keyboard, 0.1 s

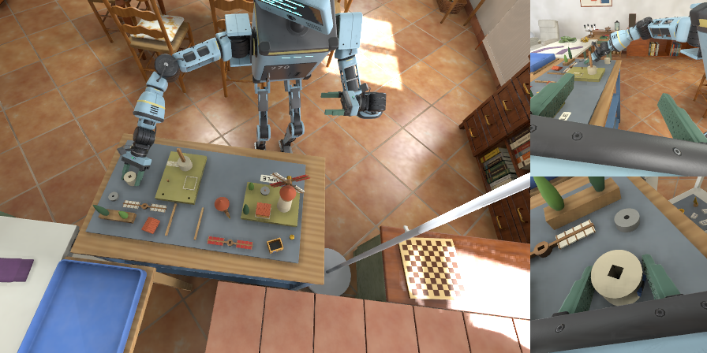R -555 1051 499, -34 57 -75, -91 0 41, 60. L 284 801 747, -100 7 1, 2 24 97, 110. Base. Camera 1862, 4 89 45, 100 -4 0

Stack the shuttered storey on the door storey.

R> x34
